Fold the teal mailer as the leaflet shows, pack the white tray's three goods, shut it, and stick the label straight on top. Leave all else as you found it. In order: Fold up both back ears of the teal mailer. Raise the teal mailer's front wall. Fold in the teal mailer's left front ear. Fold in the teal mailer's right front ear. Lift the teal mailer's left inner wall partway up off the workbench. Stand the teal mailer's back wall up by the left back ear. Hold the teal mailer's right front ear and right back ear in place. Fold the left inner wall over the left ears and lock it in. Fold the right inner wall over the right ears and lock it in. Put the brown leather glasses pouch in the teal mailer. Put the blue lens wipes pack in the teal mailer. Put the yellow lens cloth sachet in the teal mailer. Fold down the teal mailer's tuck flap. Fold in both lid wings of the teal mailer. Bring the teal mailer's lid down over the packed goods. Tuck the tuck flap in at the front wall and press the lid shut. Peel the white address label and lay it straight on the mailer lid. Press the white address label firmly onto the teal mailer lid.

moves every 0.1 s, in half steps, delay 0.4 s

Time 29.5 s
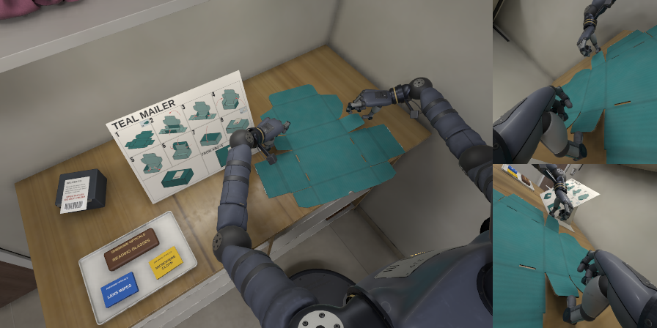C560 R602707419462592504408462508030t515515607i516578607m506543575r490540566l479539560e659666343 L529707393527592527434538435030t515485607i516422607m506457574r490460566l478461559e491671288

R457498488501516510500t501498500 L541500516508484494500
R455506488501520510500t500497501 L543508516506482494500t500502501e520516495
R456516490501520510500t500496501 L543516518506480494500t500504501e524518495
R458520492501522510500t499496501 L539518520508478492500t499505501
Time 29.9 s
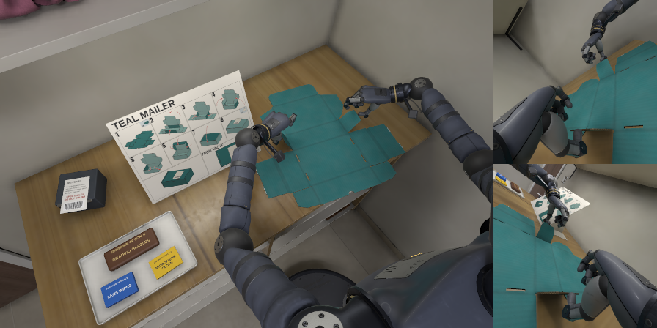C560 R595700417455589507412454512027t517519606i516578607m506543575r490540566l479539560e662668340 L535700395531589534441546434027t517482606i516422607m506457574r490460566l478461559e492673287

R460516490503524510500 L537516516510476495500
R465520486505524510500t499498500 L533520512510476497500
R469526488504522506500 L531526512506478496500t499501500
R472532493502518502500t499499500 L527532511502482498500
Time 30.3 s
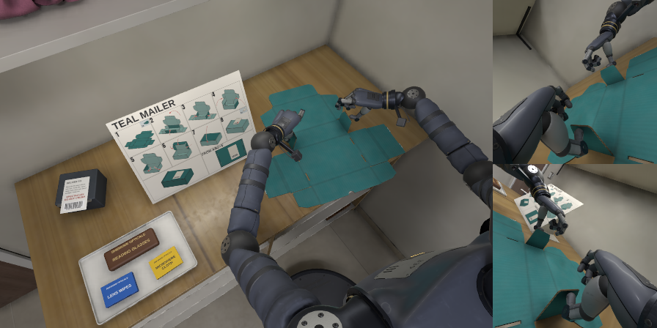C560 R586700415451586514417449523028t518517606i516578607m506543575r490540566l479539560e663673334 L543700399529586542451552430028t518483607i516422607m506457574r490460566l478461559e497676287

R478534495500514500500 L521534511500486500500t499500500
R484532495500510500500 L514530507500488500500e536510498
R490520497500506500500 L508522502e514502499
Le498496504
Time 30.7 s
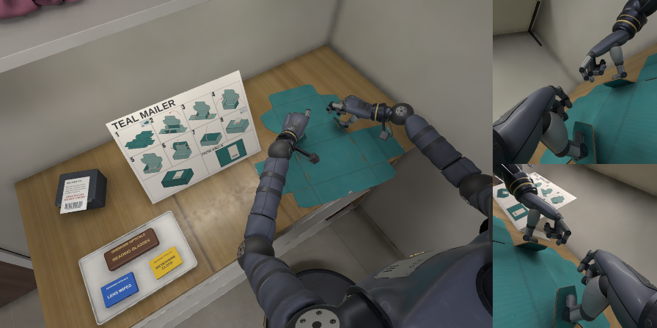C560 R578704413449582525426443535030t516515607i516578607m506543575r490540566l479539560e662680327 L551704403525582552466557426031t517485607i516422607m506457574r490460566l478461559e507683285

R502484500500496498500t501501499 L496484500498504502500t501499499
R510462503498492496500 L490460497496508502500
R522440509494490492500 L478440493492510504500
R527432511493488488500 L471434488486512507500t501500500
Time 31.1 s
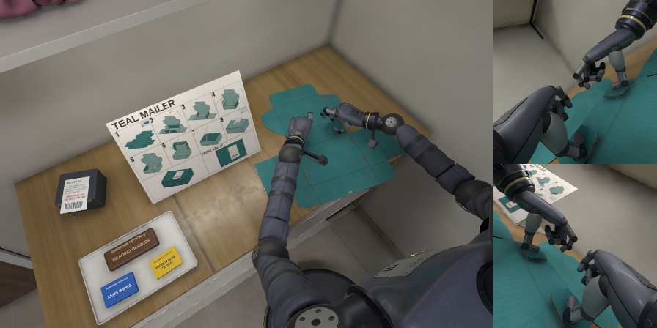C560 R575710412451582529429443541031t515515607i516578607m506543575r490540566l479539560e660682325 L554710404520582554472558423031t515485607i516422607m506457574r490460566l478461559e515685284

R522430509493492484500 L476430493484508507500
R512438505493498486500 L486438497484504507500
R504462502494500492500 L496462500
R502486502 Lt499500500
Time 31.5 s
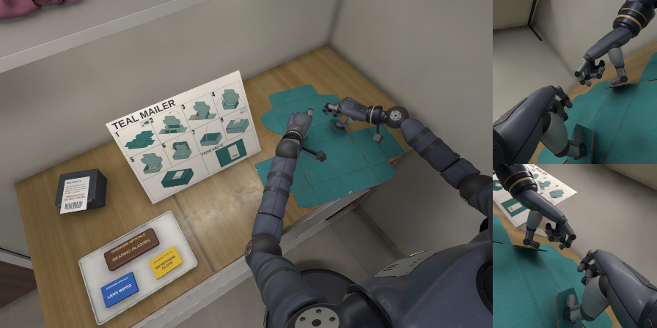C560 R577703413452584525425446539029t516516607i516578607m506543575r490540566l479539560e663678328 L552703404521584550467554423029t516484607i516422607m506457574r490460566l478461559e509682286

hold
hold
hold
hold
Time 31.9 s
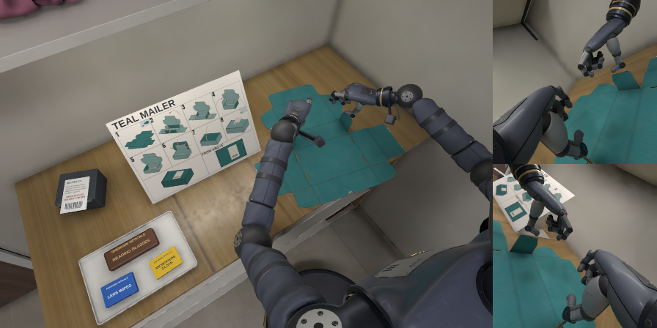C560 R581691414460590519419456538029t516516607i516578607m506543575r490540566l479539560e667670335 L548691402519590540462544419030t516484607i516422607m506457574r490460566l478461559e504676291

L500498498
hold
hold
hold
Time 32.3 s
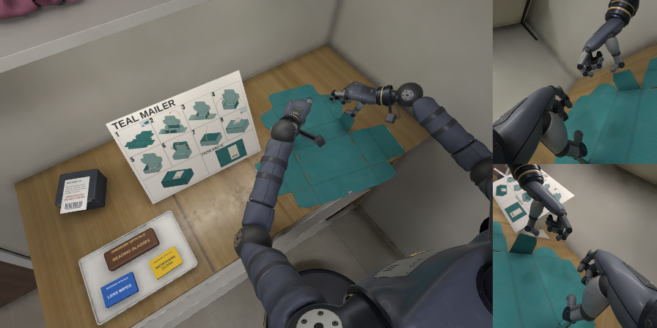C560 R581691414460590519419456538029t516516607i516578607m506543575r490540566l479539560e667670335 L548691402519590540462544419029t516484607i516422607m506457574r490460566l478461559e504676291

R514504467498496496500 L519506487490508507500
R526510433498494494500e558490469 L535510476479518513500
R532510422498496494500e566486461 L544510470477522515500
R528510421496496494500 L542512468477520517500
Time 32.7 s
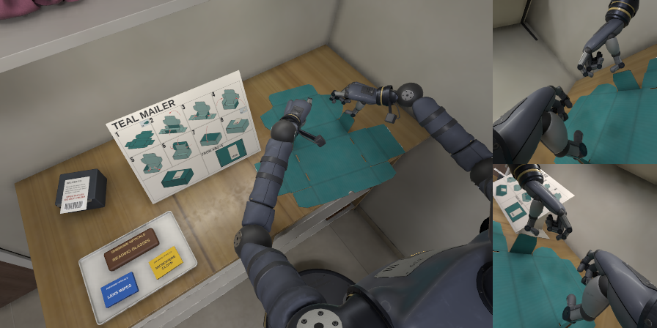C560 R581691414460590519419456538029t516516607i516578607m506543575r490540566l479539560e667670335 L548691402519590540462544419029t516484607i516422607m506457574r490460566l478461559e504676290

R520512421496496494500 L542514468477520517500
R512516421498496496500 L540516470477522515500
R506518420498496498500 L537516474477522515500
R502518418 L537520474479520515500e514468529
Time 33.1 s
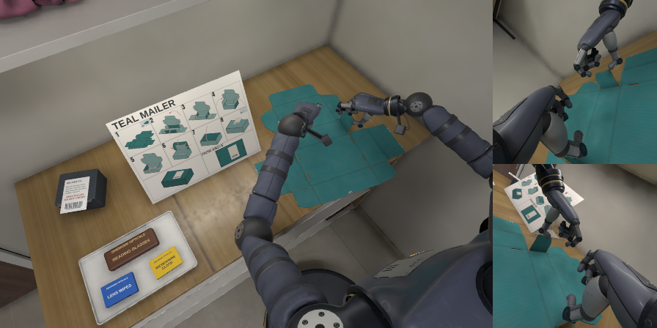C560 R586693401463592516416460536029t516516607i516578607m506543575r490540566l479539560e676668329 L555693396514596525448529419029t516484607i516422607m506457574r490460566l478461559e504673294

R500518418500498500500 L531536478483516511500e503470522
R496518418 L523554483490510507500e495478516
R494518418498498500500 L511574491494504504500e492486508
R496518418498496500500 L502584496e492490504
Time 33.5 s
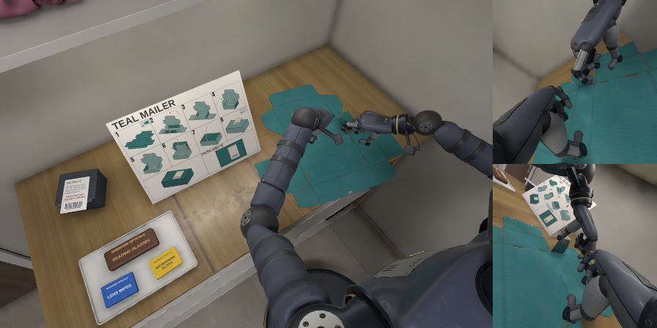C560 R589696383465593514414463535029t516516607i516578607m506543575r490540566l479539560e687665320 L564697390505600507434509426029t516484607i516422607m506457574r490460566l478461559e508668300

R496518418 L498566498e496496500
R498520420500498500500 L500540498
R498522426 L500528498e502502500
R498528434500498500500 L502524500e500498502
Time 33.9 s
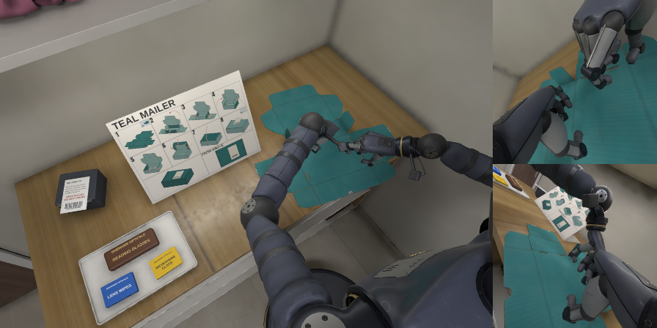C560 R588700365465593514414463534029t516516607i516578607m506543575r490540566l479539560e694664311 L567710386500600499429500430029t516484607i516422607m506457574r490460566l478461559e508663303

R499538452 L498528500t501500500e502498502
R499544474 L498536502e504502500
R500530492 L500536502
R500514502 Lt501501501i500500501
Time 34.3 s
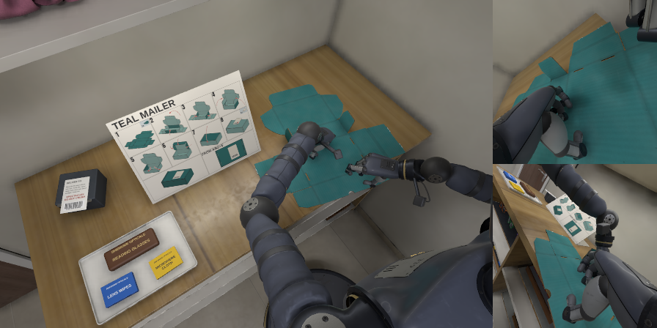C560 R588705348465593514413462533029t516516607i516578607m506543575r490540566l479539560e697665301 L568718386501600500429500430029t515484607i516422607m506457574r490460566l478461559e507662304

hold
hold
Lt501502501
hold
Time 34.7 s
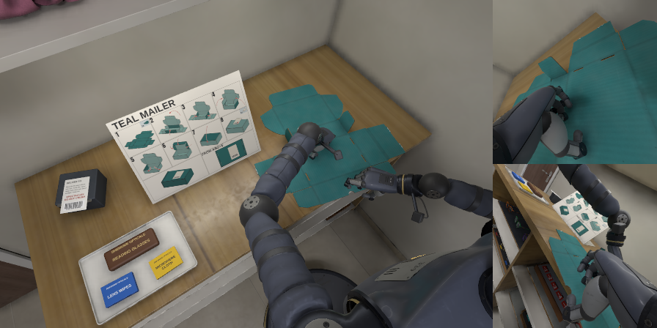C560 R588711342465593514413462532029t516516607i516578607m506543575r490540566l479539560e697667294 L567718386500600500429500429029t515483606i516422607m506457574r490460566l478461559e507660305

R499502510
R501504514
R501504514
hold
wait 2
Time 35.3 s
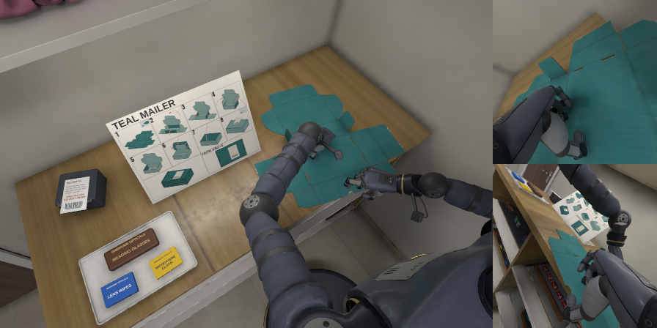C560 R588711342465593514413462532029t516516607i516578607m506543575r490540566l479539560e697667294 L568718386500600500429500429029t516484607i516423607m506457574r490460566l478461559e507660305

R500520508
R499536510 Li499498502
R499542512
R499538514 Lt502501501
R495530520
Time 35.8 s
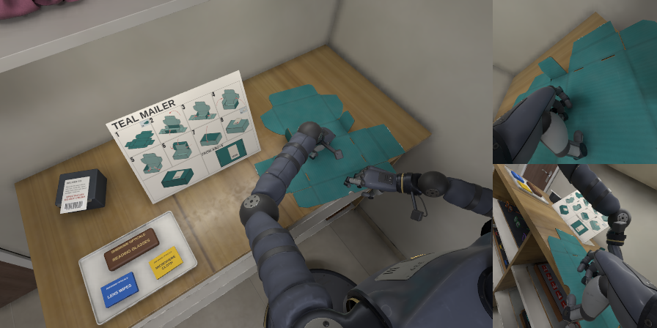C560 R588711343465593514413462532029t516516607i516578607m506543575r490540566l479539560e697667295 L568718386500600500429500429029t516484607i516423607m506457574r490460566l478461559e507660305

R493520528
R490510536
R490504538i500500501
R495488528
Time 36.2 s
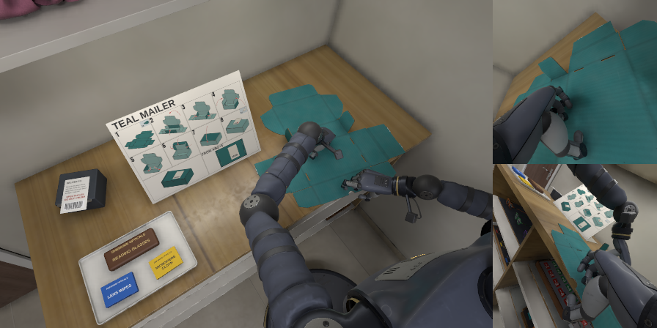C560 R587719344465593514413462532029t516516607i516578607m506543575r490540566l479539560e695669296 L568718386500600500429500430029t516484607i516423607m506457574r490460566l478461559e507660305

R499472518500502500500t499500500 Li499497501
R501462518500506502500e501504488
R505458522500512502500t497501500
R510456529502520504500t497501500
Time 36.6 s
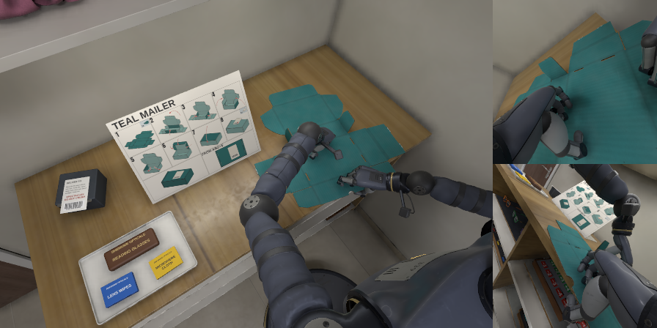C560 R585721349465593513413462532029t517516607i516577607m506543575r490540566l479539560e693670301 L568718386500600501429500430029t516484607i516423608m506457574r490460566l478461559e507660305

R518454539504526506500
R522458545504530506500 Lt502503501
R521462551504532506500t497502498
R519470555506534506500t496502498
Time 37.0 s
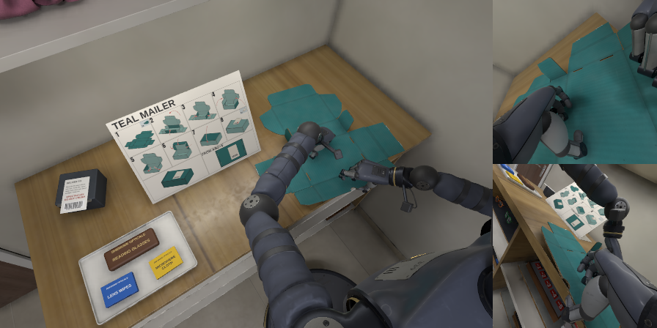C560 R586714352465592515415461536030t517515608i516578608m506543575r490540566l479539560e693671298 L568718387500600501429501429029t516483607i516422607m506457574r490460566l478461559e507660305

R517478559506534506500t496503498 Lt502504501
R515486561506530504500t496502498 Li500500502
R511494563504526504500t496502498 L498536494
R501502558502516502500
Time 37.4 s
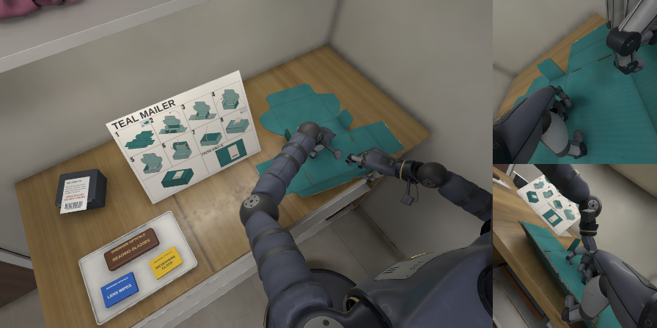C560 R590704360464590526427456553031t518515608i516578608m506543575r490540566l479539560e689678289 L568718387501600501429501429029t516483606i516421607m506457574r490460566l478461559e507660305

R491510550 Lt503504501
R488518543496500496500t498501499
R486524541492500492500 Lt503505501i500500501
R490520534492500492500t499500499
